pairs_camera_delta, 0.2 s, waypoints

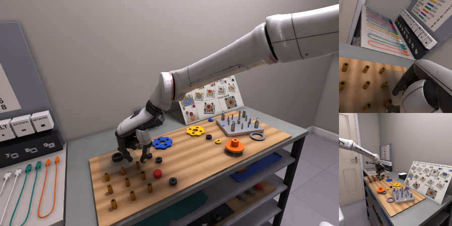R -119 160 634, 4 90 43, -99 -3 17, 12, tips 21 43 177, 21 91 179, 9 62 105, -14 57 94, -30 56 85. Base. Camera 1257, -8 -91 -42

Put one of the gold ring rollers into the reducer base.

position x=+0 y=+10 z=+4 rotation rx=+0.0 ry=+0.0 rz=+0.1 grip=-1 thumb thumb_x=+0 thumb_y=+0 thumb_z=+0 index index_x=+0 index_y=+0 index_z=+0 middle middle_x=+0 middle_y=+1 middle_z=+0 ring ring_x=+0 ring_y=+0 ring_z=+0 little little_x=-1 little_y=+0 little_z=-1 | base forward=+0 left=+0 turn_left=+0.0
